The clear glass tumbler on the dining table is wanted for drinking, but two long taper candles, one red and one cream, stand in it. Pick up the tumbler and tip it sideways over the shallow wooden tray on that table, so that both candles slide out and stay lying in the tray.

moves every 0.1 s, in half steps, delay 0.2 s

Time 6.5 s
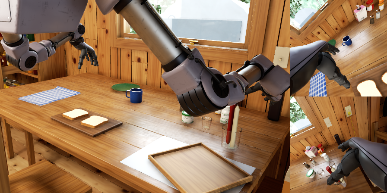C517 R604570485465555576590500543096t515488623i526605624m505606625r484606622l460602603e533542388 L426569599500600500442500419096t515512623i526395624m505394625r484394622l460398603e381545509

R500542500e500542500 L500542500e500542500
R500542500e500542500 L500542500e500542500
R500542500e500542500 L500542500e500542500
R500540500e501542498 L501540498e500542500
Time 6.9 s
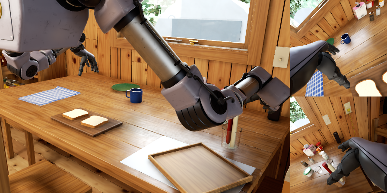C517 R604579485465555576590500543096t515488623i526605624m505606625r484606622l460602603e533551388 L427578599500600500442500419096t515512623i526395624m505394625r484394622l460398603e381554509

R500540500e500542500 L500540500e500542500
R500542500e501542498 L500542500e500542500
R500542500e500542500 L500542500e500542500
R500540500e500542500 L500540500e500542500
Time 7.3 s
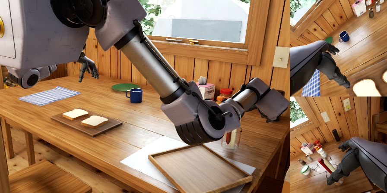C517 R604588485465555576590500543096t515488623i526605624m505606625r484606622l460602603e533560388 L427587599500600500442500419096t515512623i526395624m505394625r484394622l460398603e381563509

R500536500e501542498 L500536500e499542502
R500524500e503534497 L500524500e499534504
hold
hold
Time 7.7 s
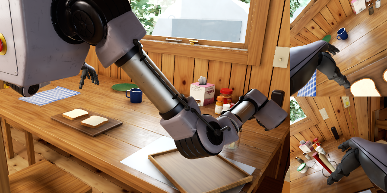C517 R604596485465555576590500543096t515488623i526605624m505606625r484606622l460602603e533569388 L427596599500600500442500419096t515512623i526395624m505394625r484394622l460398603e381572509

R500500500
hold
hold
R497516510
